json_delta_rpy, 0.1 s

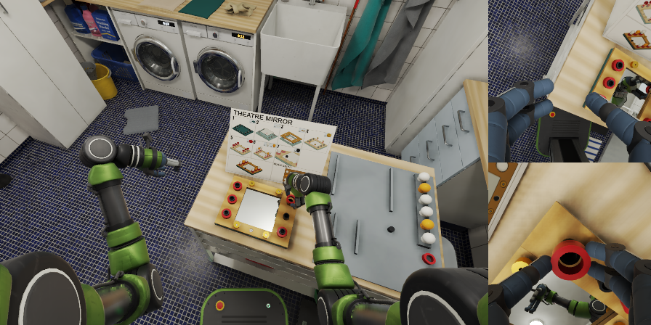R 505 -191 70, -2 -1 -100, -89 -46 3, 32, tips 0 -25 145, 12 24 147, -12 24 146. L 510 250 286, 28 -19 -94, 5 -98 21, 32, tips 0 25 146, 12 -24 147, -12 -24 146. Base. Head 0 57. Camera 103 1 967, 54 0 -84, 0 -100 0

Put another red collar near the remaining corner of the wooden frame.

{"right": {"grip": 0.13}}
